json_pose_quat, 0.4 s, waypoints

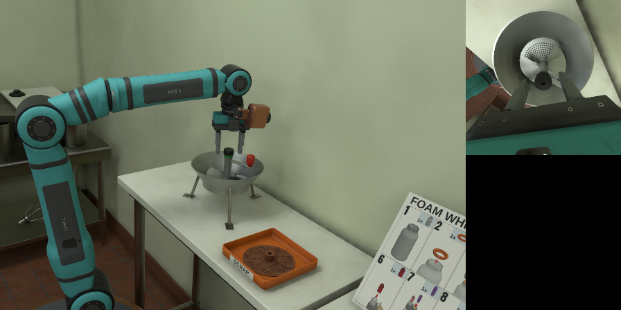R 503 43 201, 0 0 -100, 100 -9 0, 60. Camera 67 -1233 725, 31 88 -37, 95 -30 7
{"arm": {"position": [0.503, 0.043, 0.201], "rotation": [0.001, -0.739, -0.673, -0.002], "gripper": 0.060}}

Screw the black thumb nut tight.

{"arm": {"position": [0.503, 0.043, 0.266], "rotation": [0.001, -0.740, -0.673, -0.002]}}
